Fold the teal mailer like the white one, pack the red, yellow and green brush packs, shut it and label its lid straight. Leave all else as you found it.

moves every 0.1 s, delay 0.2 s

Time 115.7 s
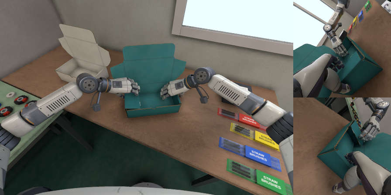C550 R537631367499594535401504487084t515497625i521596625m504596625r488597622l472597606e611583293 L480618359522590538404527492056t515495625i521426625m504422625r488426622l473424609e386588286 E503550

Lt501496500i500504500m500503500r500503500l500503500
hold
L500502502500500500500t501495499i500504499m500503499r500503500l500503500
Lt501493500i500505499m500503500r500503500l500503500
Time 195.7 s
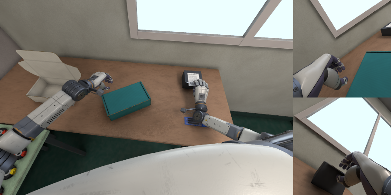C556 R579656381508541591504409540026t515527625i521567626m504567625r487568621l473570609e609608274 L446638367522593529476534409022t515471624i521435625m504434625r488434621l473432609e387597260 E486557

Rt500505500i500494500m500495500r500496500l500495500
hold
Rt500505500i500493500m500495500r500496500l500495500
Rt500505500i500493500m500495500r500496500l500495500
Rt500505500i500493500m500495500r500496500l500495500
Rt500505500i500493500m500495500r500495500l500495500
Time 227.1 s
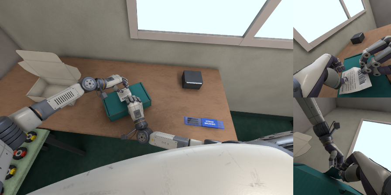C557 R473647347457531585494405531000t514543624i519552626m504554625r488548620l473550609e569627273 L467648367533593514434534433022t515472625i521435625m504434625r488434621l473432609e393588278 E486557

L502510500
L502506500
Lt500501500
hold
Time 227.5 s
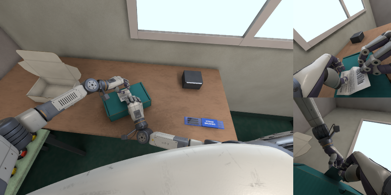C556 R473647347457531585494405531000t514543624i519551626m504554625r488548620l473550609e569627273 L468651367533593515434534433021t515471624i521435625m504434625r488434621l473432609e395591278 E486557

hold
R500500501498500499500t504512496i500490496m500497499
R500499502497500498500t500499500i500499500m500499500 Lt500503500
R499499502497500498500t500498500i500502500m500502500r500502500l500502500 Lt500503501
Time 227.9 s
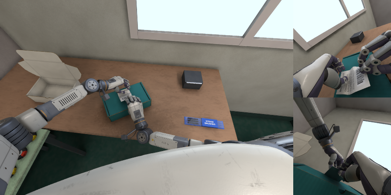C556 R473647347457531585494405531000t514543624i519552626m504554625r488548620l473550609e569627274 L468651367533593515434534433021t515470624i521435625m504434625r488434621l473432609e396591278 E486557

R499499503497500497500t500496500i500504500m500504500r500505500l500505500
R499499502496500497500t501490500i499513499m500511500r500514501l500513500 Lt500504501
R499499502496500497500t501474500i500522500m500516500r500523502l500524500
R499499502497499498500t501471499i501516500m500518500r500518501l499519501
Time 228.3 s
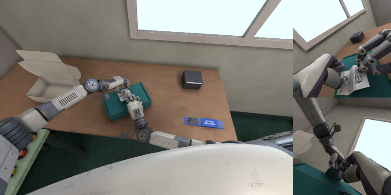C556 R473646348458536583490407536002t514539624i520555626m503557625r488552620l473554609e570627273 L468651367533593515434534433021t515470624i521435625m504434625r488434621l473432609e396591279 E486557

R499499502497499498500t502475498i502512500l500511500
R499499502497500497500t502485498r499508500l500507499
R499499502497500497500t503492499m501502500 Lt500504501
R499501502496500498500t502496500
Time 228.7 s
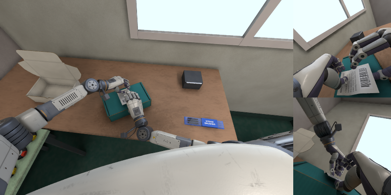C556 R473646348459542581487409540051t514510623i521575626m503576625r488572622l472575610e571627272 L468651367533593515434534433021t515471624i521435625m504434625r488434621l473432609e396591278 E486557

R500501502496500498500t502499500
R499500502497500497500t501501501 Lt500505501
R499500502497500497500t501502501
Rt500504501
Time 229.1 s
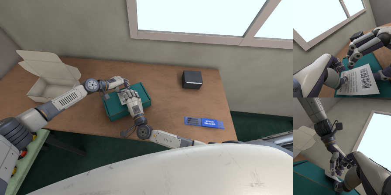C556 R473646349461547579483412544054t516508623i521577625m504577625r487577622l472580609e571627271 L468651367533593515434534433021t515471624i521435625m504434625r488434621l473432609e396591279 E486557

Rt500505500
Rt500505500 Lt501506502
Rt500504500
Rt500503501
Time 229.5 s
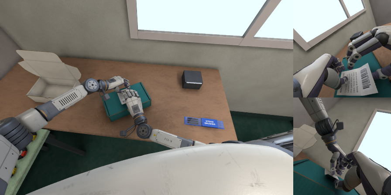C556 R473646349462550578481413546050t516512623i521577625m504577625r487577622l472580609e571627270 L468651367533593515434534433021t515471624i521435625m504434625r488434621l473432609e396591279 E486557

Rt499503501
Lt500506501
R499501502
hold
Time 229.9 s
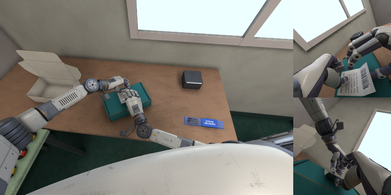C556 R473645349462550578481413546045t516517624i521577625m504577625r487577622l472580609e571627270 L468651367533593515434534433021t515471625i521435625m504434625r488434621l473432609e396591279 E486557

Rt499499500 Lt500507501
Rt499498500
hold
R501501500
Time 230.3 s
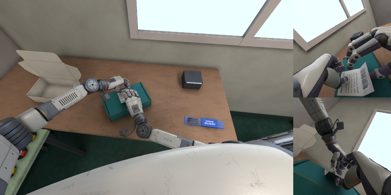C556 R472646349462550578481413546044t515518624i521577625m504577625r487577622l472580609e571627270 L468651367533593515434534433021t515471625i521435625m504434625r488434621l473432609e396591279 E486557

R502501497
R503501495 Lt500507500
R504501495
R503501497
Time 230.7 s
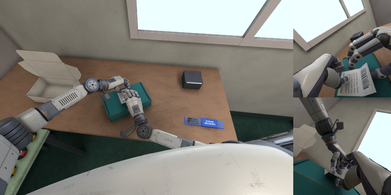C556 R473646349462550578481413546046t515516624i521577625m504577625r487577622l472580609e571627270 L468651367533593515434534433022t515471625i521435625m504434625r488434621l473432609e396591279 E486557

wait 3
Lt500507502
hold
R501500499
hold
hold
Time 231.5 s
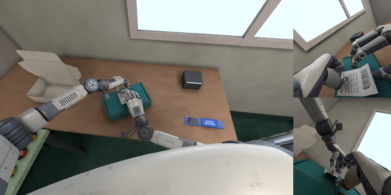C556 R474646347462550578481413546046t515516624i521577625m504577625r487577622l472580609e573627269 L468651367533593515434534433022t515472624i521435625m504434625r488434621l473432609e396591279 E486557

hold
R501501498t500497500i500503500m500503500r500503500l500503500
R503501494
R504500492
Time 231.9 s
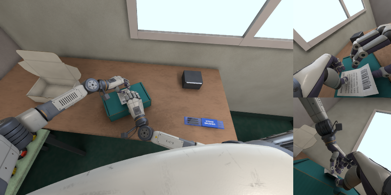C556 R474646347462550578481413546046t515516624i521577625m504577625r487577622l472580609e573627268 L468651367533593515434534433022t515472624i521435625m504434625r488434621l473432609e396591279 E486557

R505500491
R510499489
R517500487499500500500
R521502489498500499500
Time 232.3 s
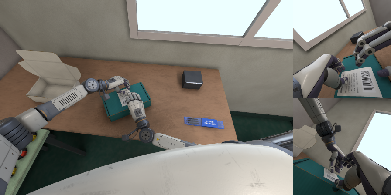C556 R476646344462550578481413546051t515514624i521580625m504580625r487580622l472582609e575627266 L468651367533593515434534433022t515472624i521435625m504434625r488434621l473432609e396591279 E486557

R522504493495499497500
R522509501491499494500
R520514507488499492500
R517516510489500493500
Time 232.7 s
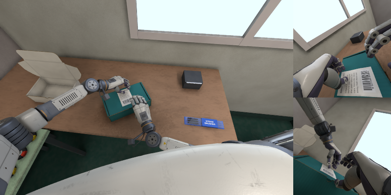C556 R484647339463553576480415549051t515514624i521580625m504580625r487580622l472582609e584625263 L468651367533593515434534433022t515472624i521435625m504434625r488434621l473432609e396591279 E486557

R515517512492500494500
R512519513495500497500
R509519514498500499500
R505516509
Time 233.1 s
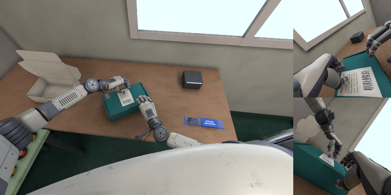C556 R492654342468567567471426561052t515514624i521580625m504580625r487580622l472582609e589623262 L468651367533593515434534433022t515472624i521435625m504434625r488434621l473432609e396591279 E486557

R501512504
R499507500
hold
hold
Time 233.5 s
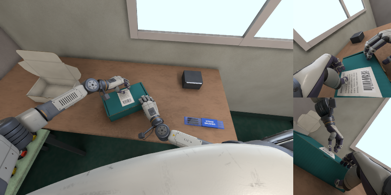C556 R495660346469569566470427562052t515514624i521580625m504581625r487580622l472582609e589622264 L468651367533593515434534433022t515472624i521435625m504434625r488434621l473432609e396591279 E486557

Lt500508501
Rm500498500 L499504499
R499503500m500497500 L499503499
R499504501i500498500 L499502497
L503502489499497500500
L507503480499495500500t501506501
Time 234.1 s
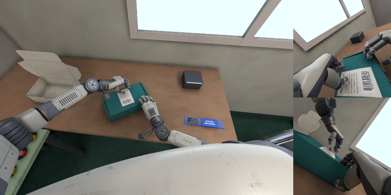C556 R495660346469568566471427562053t515513624i521581625m504582625r487580622l472582609e589623264 L468651367533593515434534433023t515473624i521435625m504434625r488434621l473432609e396591279 E486557

Rm500496501 L510504476500495500500t501504501e485481500
L510504476500495500500e488489497
Ri500498500 L512504476499496499500t501503501
Ri500498500m500496500 L512504474499495499500
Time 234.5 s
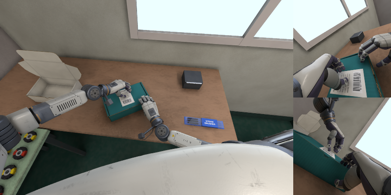C556 R495660346469568566471427561053t515513624i521581625m504582625r487580622l472582609e589623264 L471651360532593517438534429025t514474625i521435625m504434625r488434621l473432609e391586278 E486557

L504503476499492499500t502502501
L490503482500489500500
L482502493500488500500
Rm500495500 L481502507500490500500t500502500
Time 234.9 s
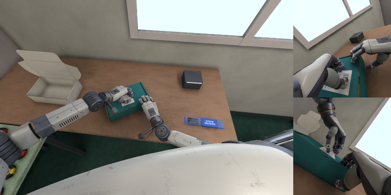C556 R495660346469568566471427561053t515513624i521581625m504581625r487580622l472582609e589623264 L474651350531593519445534423024t515473625i521435625m504434625r488434621l473432609e389594268 E486557

L483502518500492500500
L485502524500494500500
L486501526500494500500t498501500
L486501527500494500500t497501500
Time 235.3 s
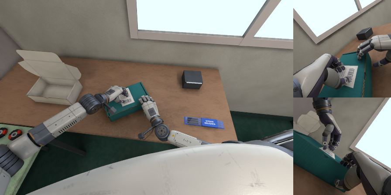C556 R495660346469568566471427561053t515513624i521580625m504581626r487580622l472582609e589623264 L467651354528593524456534417023t518473625i521435625m504434625r488434621l473432609e390600260 E486557

L487501527500494500500
Ri501498499m500495499 L487501526500494500500t497501499
L492501524500494501500
Rm500494499 L503502521500494501500t497501500
